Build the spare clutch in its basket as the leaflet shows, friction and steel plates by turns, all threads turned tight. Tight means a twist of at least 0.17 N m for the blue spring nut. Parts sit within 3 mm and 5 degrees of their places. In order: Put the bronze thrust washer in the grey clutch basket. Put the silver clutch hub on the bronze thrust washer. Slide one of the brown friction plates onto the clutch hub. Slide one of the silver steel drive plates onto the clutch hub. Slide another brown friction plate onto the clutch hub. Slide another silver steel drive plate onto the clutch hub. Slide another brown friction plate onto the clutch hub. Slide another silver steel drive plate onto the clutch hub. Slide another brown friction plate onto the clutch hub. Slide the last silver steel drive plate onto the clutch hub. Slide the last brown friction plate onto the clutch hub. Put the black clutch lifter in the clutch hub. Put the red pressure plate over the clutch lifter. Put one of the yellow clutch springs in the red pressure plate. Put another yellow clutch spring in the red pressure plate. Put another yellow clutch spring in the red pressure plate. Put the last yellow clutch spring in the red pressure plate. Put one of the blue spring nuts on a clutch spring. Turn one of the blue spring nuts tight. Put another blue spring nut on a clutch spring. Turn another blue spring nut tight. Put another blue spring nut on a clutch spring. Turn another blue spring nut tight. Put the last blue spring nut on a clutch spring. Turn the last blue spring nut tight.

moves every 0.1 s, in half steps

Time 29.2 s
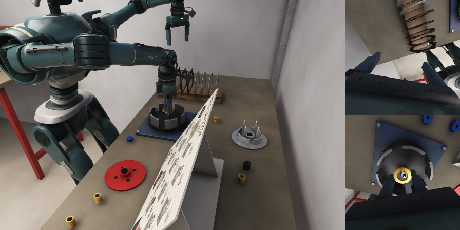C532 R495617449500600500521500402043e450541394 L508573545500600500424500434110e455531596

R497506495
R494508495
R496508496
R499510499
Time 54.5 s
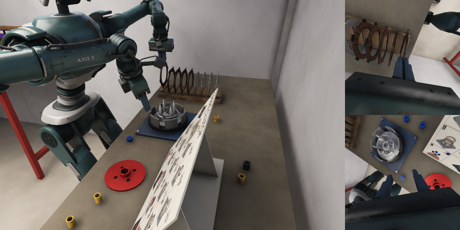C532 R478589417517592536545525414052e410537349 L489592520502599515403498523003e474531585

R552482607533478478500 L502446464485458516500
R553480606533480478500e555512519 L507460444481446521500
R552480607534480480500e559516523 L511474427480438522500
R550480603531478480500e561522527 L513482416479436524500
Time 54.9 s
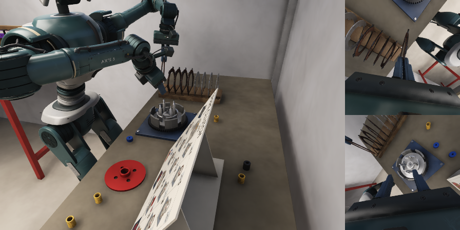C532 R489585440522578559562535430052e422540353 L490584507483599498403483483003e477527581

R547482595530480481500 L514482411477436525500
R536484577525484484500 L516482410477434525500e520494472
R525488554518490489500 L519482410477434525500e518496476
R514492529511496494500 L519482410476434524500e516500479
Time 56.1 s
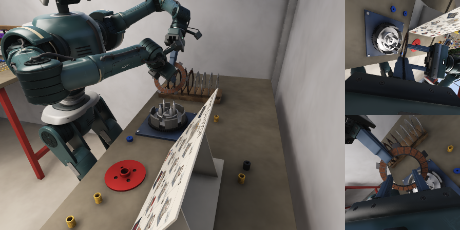C532 R496582455522564573573539444052e433546359 L500575464481577439477436427003e486525568

hold
hold
R506504505501500496500
R510508509501500493500
R511512512
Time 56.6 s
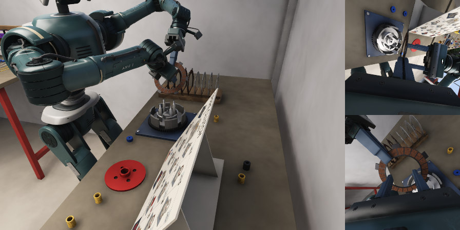C532 R497583456524563574574537444052e434547360 L500575464481577439477436427003e486525568

R506510511
R503506505
R501502501
hold
hold
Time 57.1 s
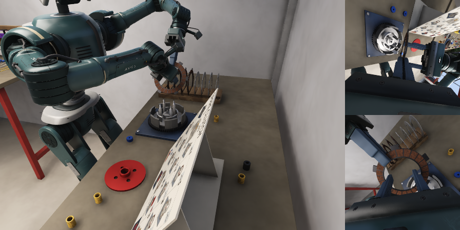C532 R498584457524563574574537444052e436547361 L500575464481577439477436427003e486525568

R500500500501500499526
hold
hold
hold
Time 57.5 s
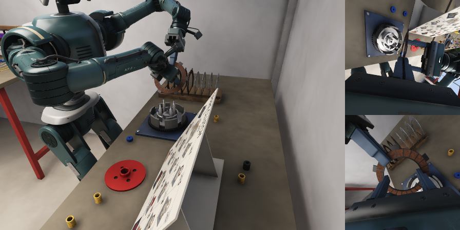C532 R498584457525563574575536444073e435548360 L500575464481577439477436427003e486525568

hold
hold
L499500501500500500514
hold
L500500500
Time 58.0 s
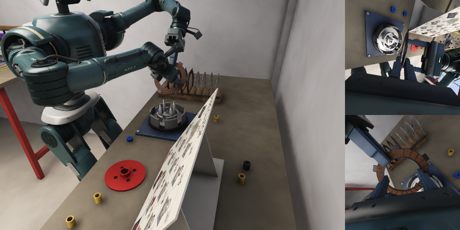C532 R498584457525563574575536444074e435548360 L500575465481577439477436427015e485525568

hold
R500500500 L500498500
R499502499 L500492506
R498506496497498500500 L504486514500502500500
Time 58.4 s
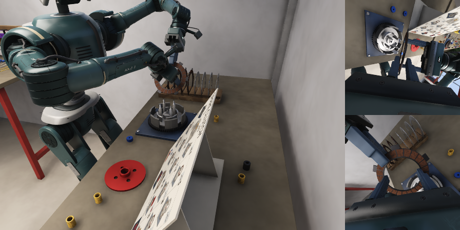C532 R498584457525563574574536444074e435548360 L500575465481577439477436427017e485525569

R497514492492494501500 L512486526501510496500
R494522489483490501500 L519490539504520490500
R492530488467484501500 L527504551509534484500
R492534488455476503500 L532518558511548478500e503504497
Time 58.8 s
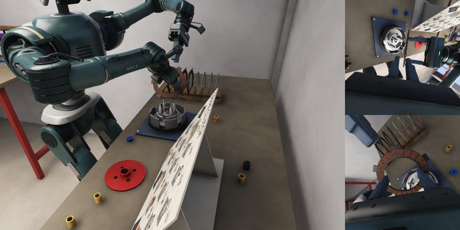C532 R497589455519573566578529445074e437546362 L504573473478580444462440429017e484527571

R493536486448472505500 L538532560514556475500
R492538485442470505500e549452559 L539538561515560474500
R492536482441468504500e548450567 L539538561514560472500
R493534483444468503500e545456572 L541538563515560471500
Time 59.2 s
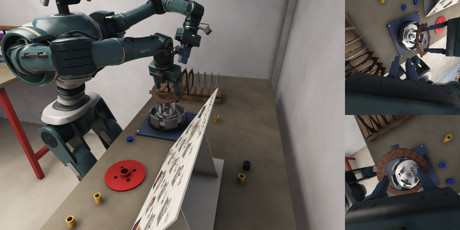C532 R495597452505594534589511456074e447536374 L512580486474590464425458449017e486529569

R495532485449474503500e538470566 L543540563515562471500
R496528486458478503500e530480556 L545538561515562471500
R496520489472486502500 L545536561514562472500
R497514495484492500500 L543538560514560472500
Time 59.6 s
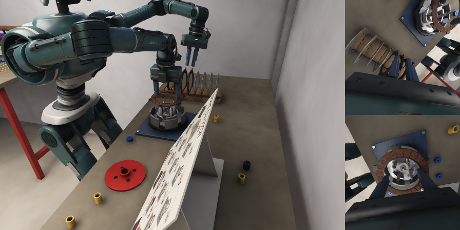C532 R494603449500600503595501469074e454532386 L521589500482597485403480486017e487531569

R499508499494496500500 L543538557514558472500
L540536551514554475500
L531538541512542481500e495508512
L521540527506528487500e496504507
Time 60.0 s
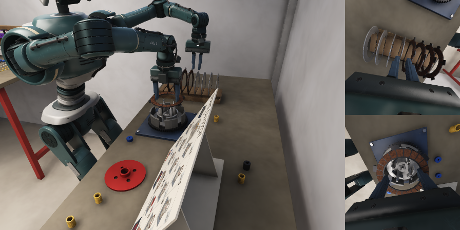C532 R494604449500600501596500471074e455532387 L530597511496600498403497523017e487533571

L511536512502514491500e500508503
L504532504
L501526501
L500518500500500500500
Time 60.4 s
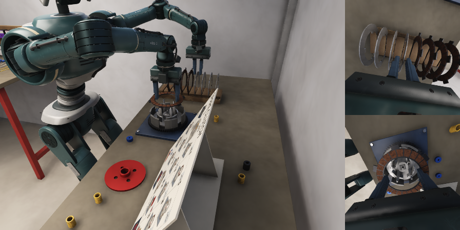C532 R494604449500600501596500471074e455532387 L531604513500600500404500529017e487535572

hold
hold
hold
R500510500
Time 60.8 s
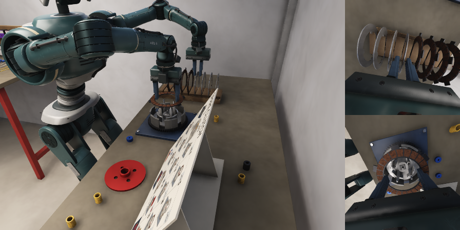C532 R494604449500600501596500471074e455532387 L531605513500600500404500529017e487536571

R500522500
R499538499
R499548499
R500548500
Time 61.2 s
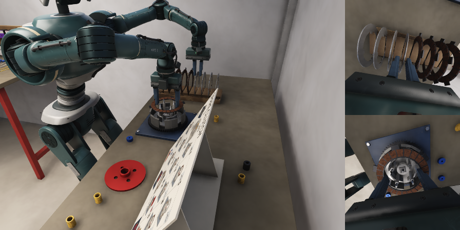C532 R494612448500600501596500471074e456536387 L531605513500600500404500529017e487536571

R500538500
R500524500e505506507
R500512500
hold
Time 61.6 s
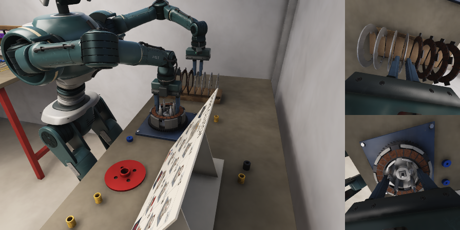C532 R494618448500600501596500471074e457538388 L531605513500600500404500529017e487536571

hold
hold
R500500500500500500490 L500500500500500500483
R500500500500500500490
R500500500500500500490
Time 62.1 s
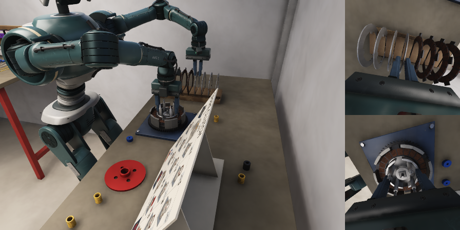C532 R494618448500600501596500471064e457538388 L531605513500600500404500529009e487536571

R500500500500500500488
hold
hold
R500494500 L500500500
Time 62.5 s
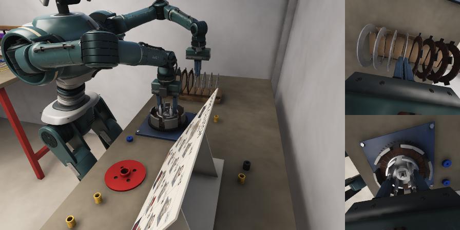C532 R494618448500600501596500471052e457538388 L531605513500600500404500529002e487536571

R499486499 L500496500
R500470500 L499484501500500500500
R501452501501500499500 L497466500
R500440503508500497500 L499446499
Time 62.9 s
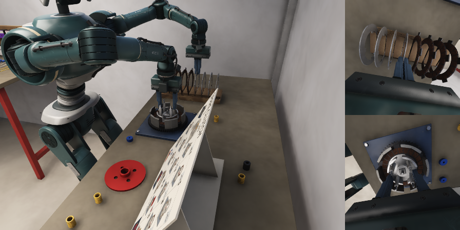C532 R494612448500600501596500471052e456536387 L531602513500600500404500529001e486535572

R500434506521500494500 L500428497
R503434508536502489500e461492441 L504414490e496466489
R506438511549502484500e450508427 L507406483e500460479
R507440514557500481500e443528420 L510402480501496501500e504462471
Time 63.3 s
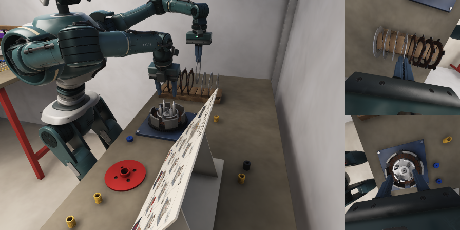C532 R495598450508596525595500470052e448534376 L532584511500600500404500529001e486528570

R508442515563500481500e441546421 L511402475500492503500e503458463
R507444514560502481500e444550434 L504412469495482509500
R505446512556502482500 L492432464491466516500
R505456510544500486500 L475462456489452522500
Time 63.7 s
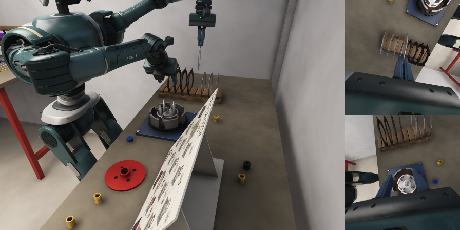C532 R496585453521575563595499469052e436544361 L532565504493600496401494515001e487521562

R503470505531500490500 L458492444487442526500
R502484504517500493500 L448514438485436529500
R500494503 L441522434485434529500e499510510
R500498500 L439524433485434529500e497508516
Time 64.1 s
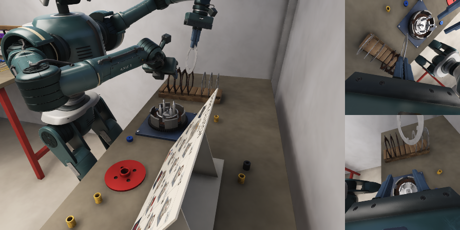C532 R497581454525563573595498469052e432549358 L522567491479595479408473472001e487522562

L441522431483434531500e496510520
L442524433483434531500e494512522
L443524431483434531500e493512523
L446522434485436529500e493508520
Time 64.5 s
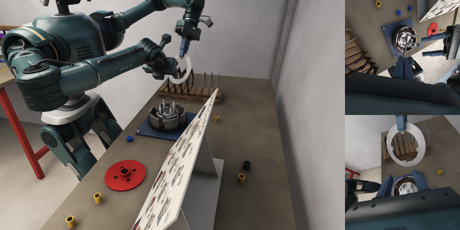C532 R497581453525563573595499469052e432549358 L509571476474586456439450438001e486524566

L450520439485440526500e493504517
L460516451487450521500e494502513
L474512466491466516500e496498504
L485506481495480509500e497498503
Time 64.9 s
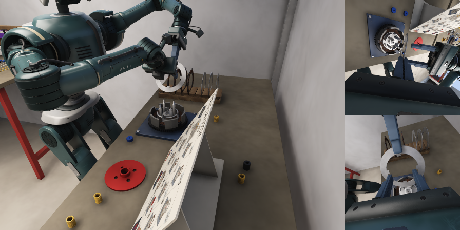C532 R497581454525563573595498469052e432549358 L501575465480578440474437427001e485524568

L494502492497492503500e499500501
hold
hold
hold
hold
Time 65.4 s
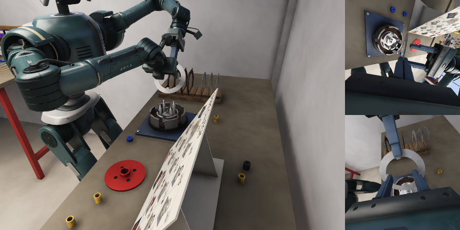C532 R497581453525563573595499469052e432549358 L500575464481577439477436427001e485524568

R500504506
R502508510
R504514514
R505514515
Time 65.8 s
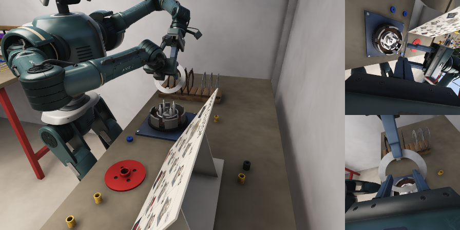C532 R497583456525563573595498469052e434550359 L500575464481577439477436427001e485524568

R504512511501500501500
R502508507
R502504504
hold
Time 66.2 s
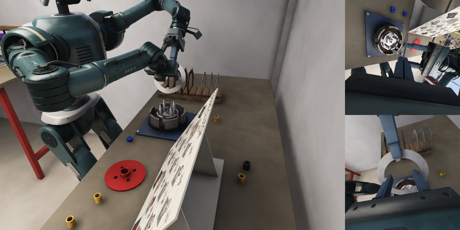C532 R498584457524563574595499469052e435551360 L500575464481577439477436427001e485524568

hold
hold
R501498499500502497513
hold
R499500499
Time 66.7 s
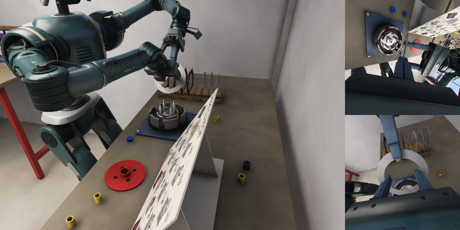C532 R498584457526563574595498469060e435550360 L500575464481577439477436427001e485524568

hold
hold
L499500501500500500516
hold
hold
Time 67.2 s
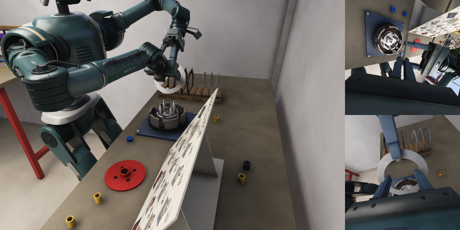C532 R498584457526563574595498468061e435551360 L500575464481577439477436427012e485524568

hold
hold
hold
R500500500 L503496503
R500504497 L503490508
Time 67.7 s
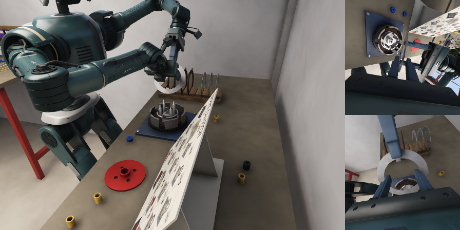C532 R498584457526563574595498468061e435551360 L500575465481577439477436427017e485524568

R498512493495500503500 L503486521501506499500
R495520488485500505500e504482504 L502486537502514494500
R493528486471500509500e516464515 L503494551505526488500
R493538483456500514500e533450532 L500508564510542482500
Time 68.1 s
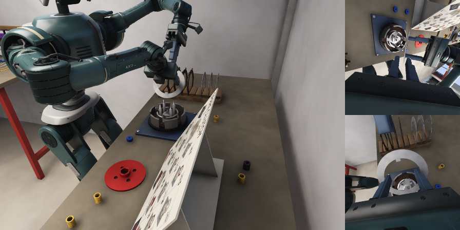C532 R496590454522575563595498469061e436547361 L501573474478580444462440429017e483525572

R493542483445500520500e549436554 L496524571513552477500
R493542481438500522500 L495534575515558474500
R493540481436500521500 L492536578517560472500e490508518
R493540481440500519500 L495536578515562471500e488506519
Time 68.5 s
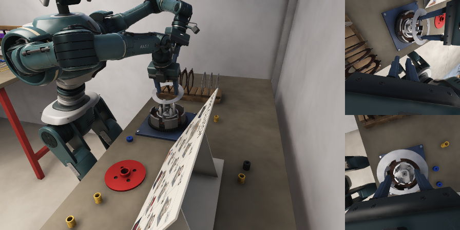C532 R495599451508597523595499469061e447535375 L499580490475590464425458448017e481528577

R493544483451498516500 L496538577514562472500e486508522
R495550488464498511500 L496538577515562474500
R497554492478500507500 L497536575517562472500
R497556497 L499534577515562471500
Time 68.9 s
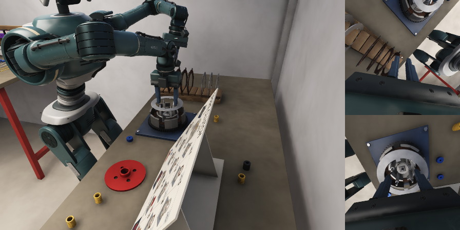C532 R494610448500600500595499470061e455533388 L498588507483597485403481486017e477531582

R499550499 L499536574514560472500
R497538500 L500536569514556475500
R500524500 L501536557513546479500e473518530
R500514500 L500536540509534484500e480514520
